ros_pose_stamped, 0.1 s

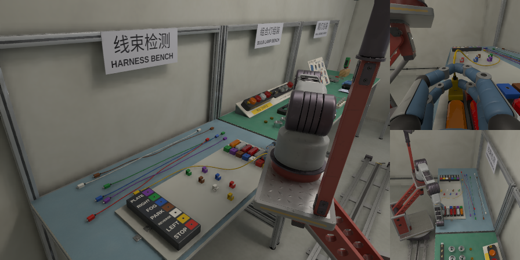R 277 -332 874, 35 93 -4, 94 -35 -1, 0, tips 18 -4 144, 18 4 145, -18 11 146, -18 -11 146. Base. Camera 236 792 1527, 32 -84 -44, -93 -38 3
pose: {position: {x: 0.2772, y: -0.3317, z: 0.8736}, orientation: {x: -0.594, y: -0.408, z: -0.569, w: 0.396}}
gripper: {position: 0.0000}
thumb: {thumb_x: 0.0182, thumb_y: -0.0045, thumb_z: 0.1441}
index: {index_x: 0.0184, index_y: 0.0039, index_z: 0.1455}
middle: {middle_x: -0.0184, middle_y: 0.0110, middle_z: 0.1456}
ring: {ring_x: -0.0184, ring_y: -0.0114, ring_z: 0.1456}
base: {forward: 0.0000, left: 0.0000, turn_left: 0.000}

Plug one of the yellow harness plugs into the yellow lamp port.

pose: {position: {x: 0.2772, y: -0.3317, z: 0.8655}, orientation: {x: -0.596, y: -0.409, z: -0.568, w: 0.395}}
thumb: {thumb_x: 0.0182, thumb_y: 0.0325, thumb_z: 0.1131}
index: {index_x: 0.0184, index_y: -0.0465, index_z: 0.0901}
middle: {middle_x: -0.0184, middle_y: -0.0420, middle_z: 0.0945}
ring: {ring_x: -0.0184, ring_y: 0.0415, ring_z: 0.0946}
